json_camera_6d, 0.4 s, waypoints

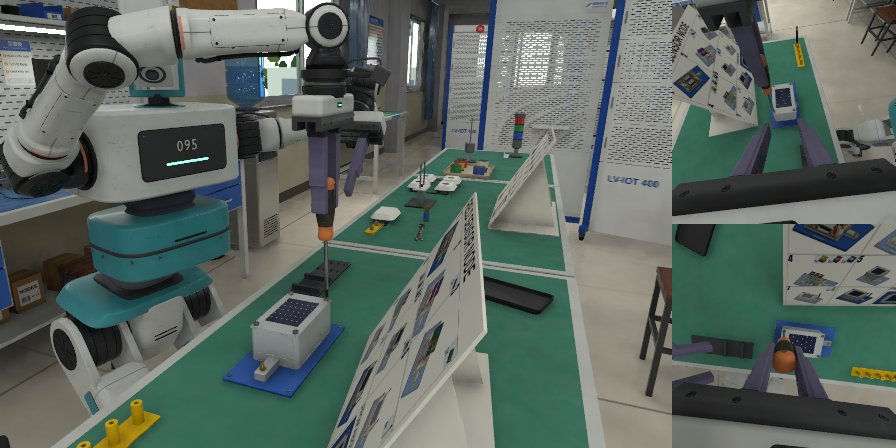R -17 -34 776, 0 96 29, -38 27 -89, 32. L -4 -69 909, -24 87 -43, -94 -10 32, 46. Base. Camera 427, 1 -96 -29
{"right": {"position": [-0.017, -0.034, 0.776], "rotation": [0.925, 0.113, -0.363, -0.380, 0.268, -0.885], "gripper": 0.032}, "left": {"position": [-0.004, -0.069, 0.909], "rotation": [-0.236, -0.483, -0.843, -0.941, -0.102, 0.322], "gripper": 0.046}, "base": [0.000, 0.000, 0.000]}

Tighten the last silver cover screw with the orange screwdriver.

{"right": {"position": [-0.017, -0.033, 0.774], "rotation": [0.844, -0.152, 0.514, 0.536, 0.243, -0.808], "gripper": 0.000}, "left": {"position": [-0.004, -0.068, 0.909], "rotation": [-0.236, -0.483, -0.843, -0.941, -0.102, 0.322], "gripper": 0.046}, "base": [0.000, 0.000, 0.000]}
